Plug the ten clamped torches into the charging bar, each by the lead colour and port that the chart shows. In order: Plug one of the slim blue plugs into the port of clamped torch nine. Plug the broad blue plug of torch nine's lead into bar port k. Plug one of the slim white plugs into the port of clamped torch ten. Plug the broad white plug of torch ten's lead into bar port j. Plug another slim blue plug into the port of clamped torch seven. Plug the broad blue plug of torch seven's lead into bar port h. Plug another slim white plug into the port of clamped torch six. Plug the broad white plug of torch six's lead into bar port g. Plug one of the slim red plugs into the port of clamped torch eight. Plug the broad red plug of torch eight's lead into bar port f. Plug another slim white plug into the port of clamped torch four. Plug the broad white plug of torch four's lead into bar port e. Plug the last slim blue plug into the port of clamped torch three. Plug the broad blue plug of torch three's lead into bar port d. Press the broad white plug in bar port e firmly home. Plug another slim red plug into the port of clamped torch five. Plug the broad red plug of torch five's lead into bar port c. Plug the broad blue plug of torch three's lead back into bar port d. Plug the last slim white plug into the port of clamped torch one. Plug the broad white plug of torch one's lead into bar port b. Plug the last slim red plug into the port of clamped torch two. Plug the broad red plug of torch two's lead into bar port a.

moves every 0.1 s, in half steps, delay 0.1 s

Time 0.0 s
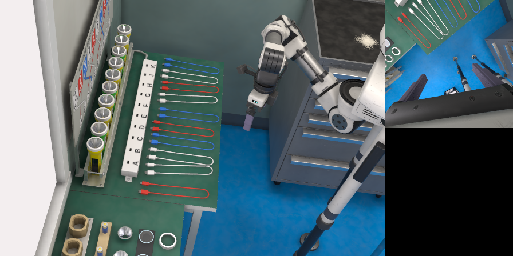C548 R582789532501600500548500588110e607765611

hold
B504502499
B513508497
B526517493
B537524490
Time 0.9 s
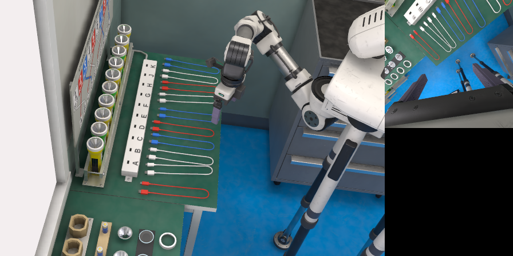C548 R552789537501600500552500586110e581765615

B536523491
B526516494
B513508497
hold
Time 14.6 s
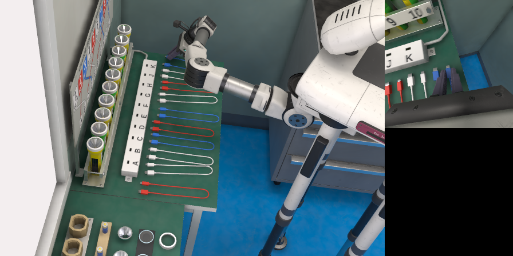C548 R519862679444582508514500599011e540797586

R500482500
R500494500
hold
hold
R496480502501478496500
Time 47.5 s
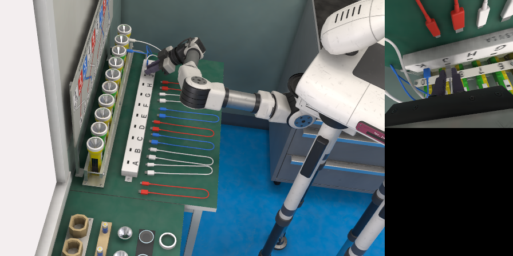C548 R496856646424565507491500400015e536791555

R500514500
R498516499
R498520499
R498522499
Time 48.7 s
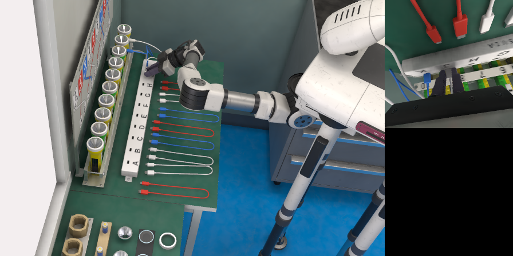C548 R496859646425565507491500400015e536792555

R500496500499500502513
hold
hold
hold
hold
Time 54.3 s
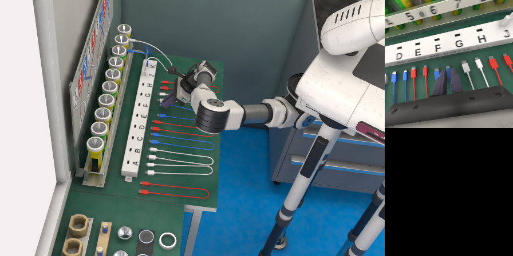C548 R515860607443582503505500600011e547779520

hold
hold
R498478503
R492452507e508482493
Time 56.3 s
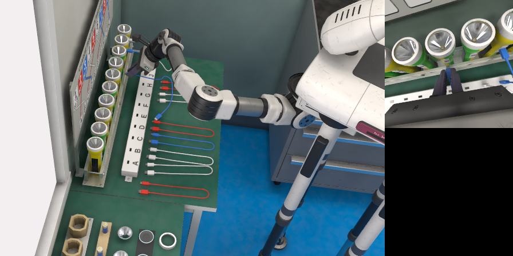C548 R480840623442581505508500600011e542780534

hold
R502500501
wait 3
R493500499499500502500
R484500500
R483500502
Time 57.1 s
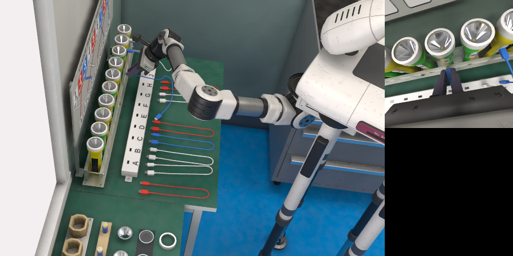C548 R479840623441581505508500600011e541780534

R487500500
R488500499
R488502499
R488502499
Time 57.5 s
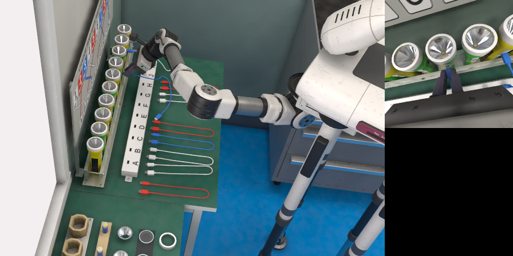C548 R477840623441581505509500600011e541780535

R484502498
R481502498
R483502499500500503500
R486502499
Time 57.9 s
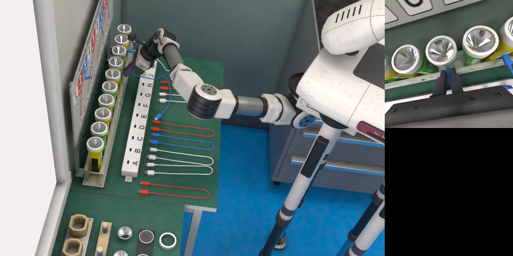C548 R475840623442581505509500600011e541781536

hold
R497502500
R504500501
hold
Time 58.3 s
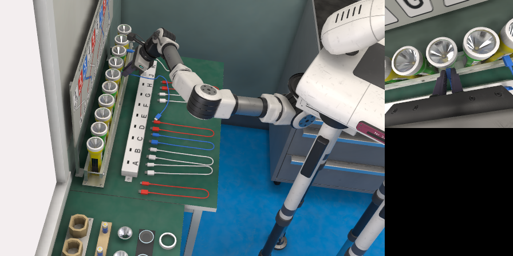C548 R475840623441581505509500600011e541780535

hold
R504500501500500500513
hold
hold
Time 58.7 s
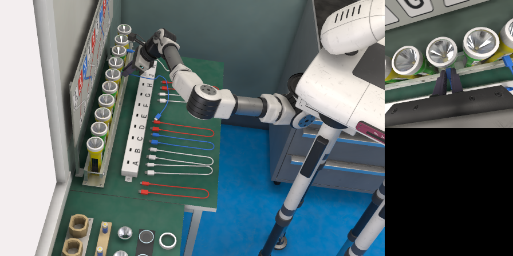C548 R475840623440580505509500600011e541780535

hold
hold
hold
R501498498
R511484499
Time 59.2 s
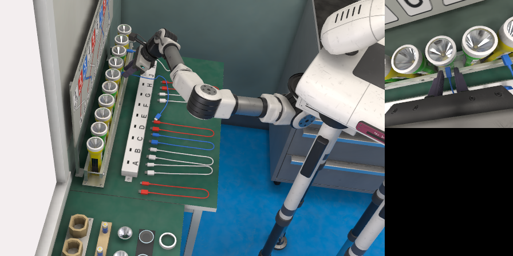C548 R476840623440580505509500600024e541780535

R524470496500498497506
R545470485499482494500e508480493
R564482471501464493500
R575504460499444492500
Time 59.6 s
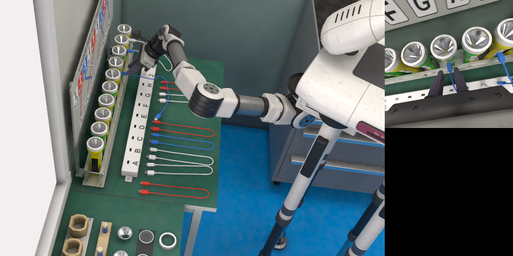C548 R483835621442582500500500600024e543776534

R582524450497428490500
R585532447495422496500
R583534446492420504500
R578544449490424510500
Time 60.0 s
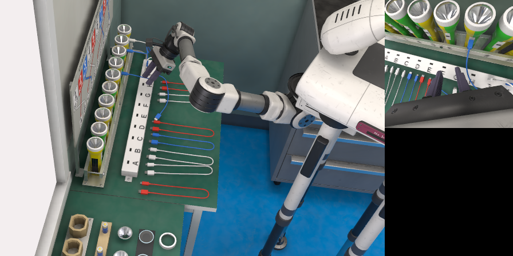C548 R498838611452584475456502590030e542774538

R569556458487432513500
R545572472489450511500e488516547
R520578485493466509500e488522544
R507564495495480506500e488528531
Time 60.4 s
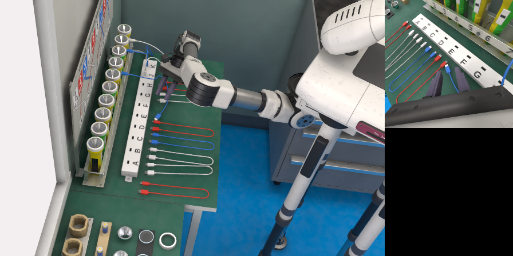C548 R512850602464577448419502559030e540777547

R502546497498490503500
R501524498499496502500
hold
R500500500500500500500
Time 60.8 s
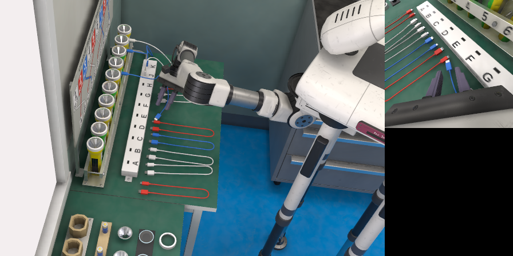C548 R513861601467574442413500550030e538782551

R500500500
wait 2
R495508491503498500500
R488518480503494500500
R487522477503494500500
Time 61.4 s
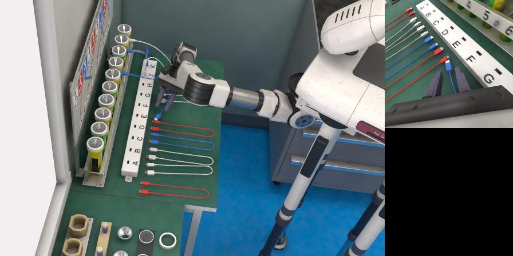C548 R512862600468575442413500549030e538782551

R489520481
R493518487
R496516489
R498510493
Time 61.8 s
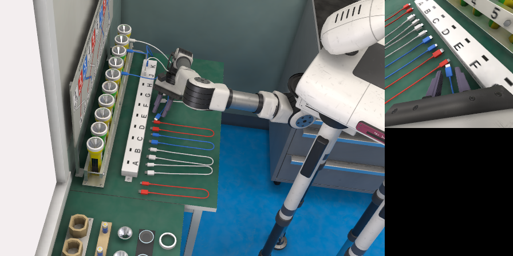C548 R510867596469576442412500547030e538785547

R498504499
hold
R500500500501500498470
hold
hold
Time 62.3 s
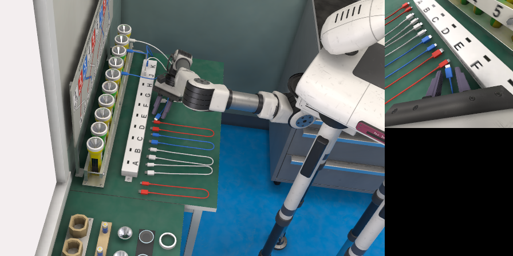C548 R510867596469576443412500547030e538785547

hold
hold
hold
R499490502
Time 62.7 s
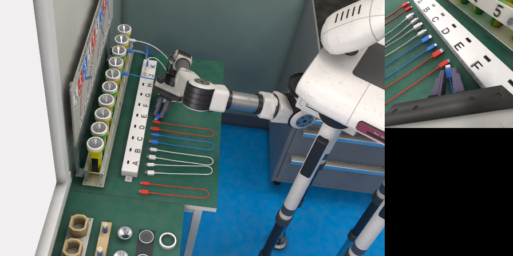C548 R510867596469576443412500547015e538785547

R500474503
R502466504
R503466502
R503474502
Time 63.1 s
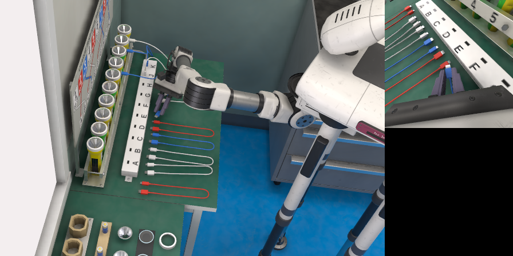C548 R510863596469576443412500547015e538782547

R502488501
hold
hold
hold
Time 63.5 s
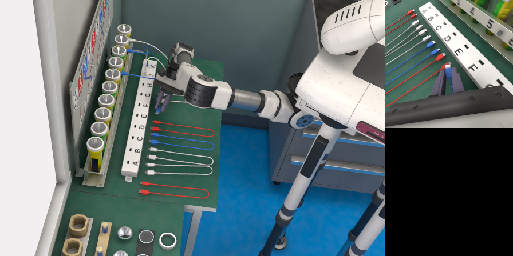C548 R511859596469576443412500547015e539780546

R497476508512488514500
R492454519526474531500
R486450534544458547500
R481460546558448556500e506496477
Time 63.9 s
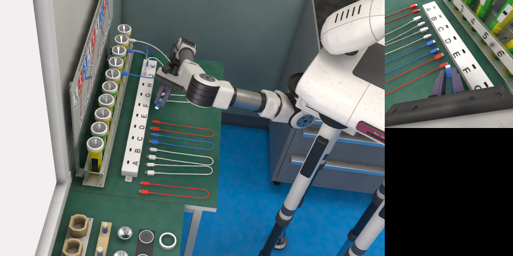C548 R509852601463579451408473527015e540776543

R477474555565444556500e500512480
R474488559569440554500e496524486
R475496561573440550500
R475496564578442546500
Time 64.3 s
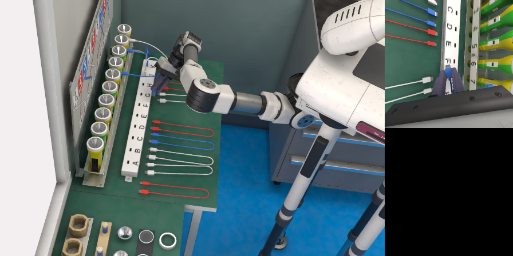C548 R504848612449581471424442472015e540779541

R475496564582442542500
R475496561584442536500
R474502559586446530500
R475512551584450526500e494586485
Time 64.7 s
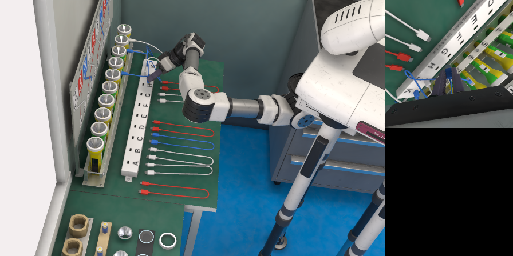C548 R498847627433574497470469410015e538793539

R480524532563464517500
R484534513539480508500
R492524504519490505500
R497510500
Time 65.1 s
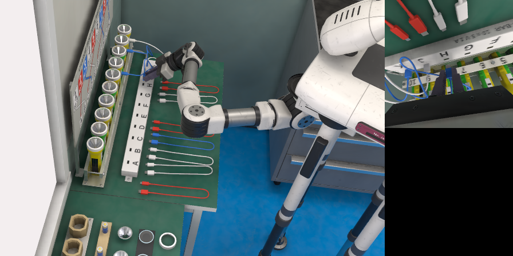C548 R495853632427567508490500401015e538806537

R500502500500500500500
hold
hold
R500504500
R500508500
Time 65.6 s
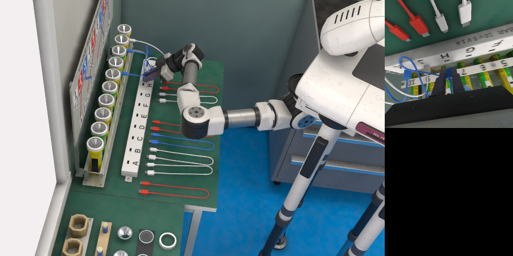C548 R495853632426567508490500401015e538806537

R500510500
R500512500
R500512500
R500512500
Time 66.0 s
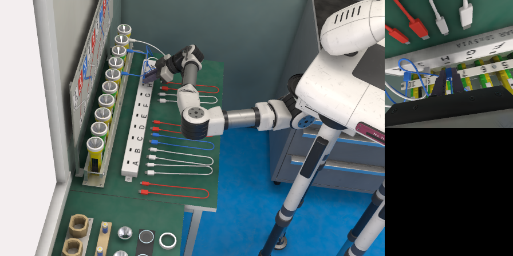C548 R495855632426567508490500401015e538807537

R500514500
R500516500
R500518500
R498522499
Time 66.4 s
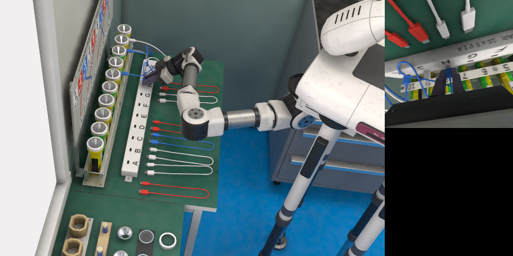C548 R495857632426567508490500401015e538808537

R498522499
R498524499
R498516499500500497500
hold
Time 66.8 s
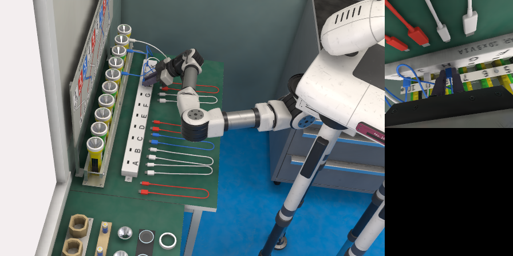C548 R495858632425566508490501401015e538810537

R500508500
R500500500
R500498500
hold
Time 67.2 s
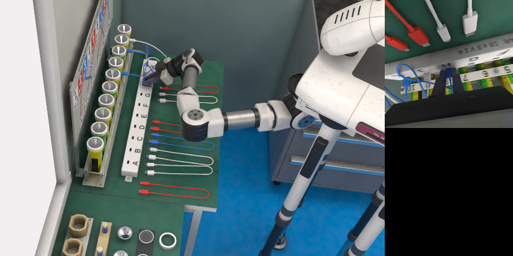C548 R495858632426567508490501401015e538809537

hold
hold
R500498500500500500513
hold
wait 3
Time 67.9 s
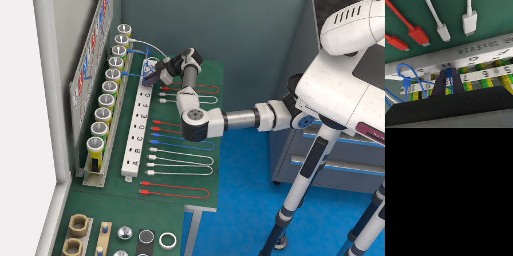C548 R495858632427567508490501401020e538809537

hold
R503498500
R520484498
R534468496496504499500
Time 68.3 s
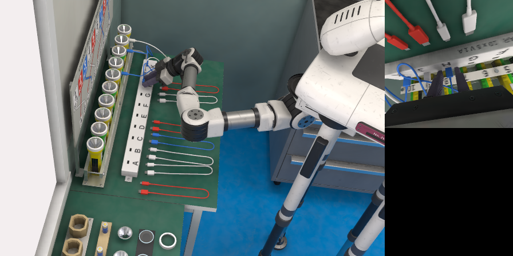C548 R495858632427567508490501401028e538809537

R541448494479520501500
R541436494459536501500
R534444496440552499500
R525464497427564499500
